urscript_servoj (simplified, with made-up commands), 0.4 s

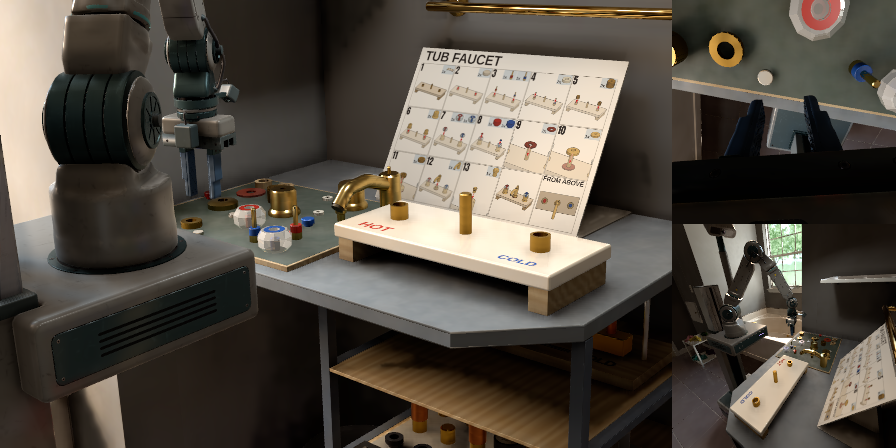R joints -35 28 1 123 -1 29 20, 391 246 92, -1 0 -100, 29 -96 0, 35. Torso joints 567. Base. Camera -557 -961 496, 69 66 -30, 68 -73 -4
servoj([-0.6157, 0.4915, 0.0247, 2.1534, -0.0183, 0.5017, 0.3546])
rq_move(174)
set_torso([0.567])
set_base([0.000, 0.000, 0.0000])

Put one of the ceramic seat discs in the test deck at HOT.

servoj([-0.6524, 0.5913, 0.0294, 2.1188, -0.0269, 0.4347, 0.3723])
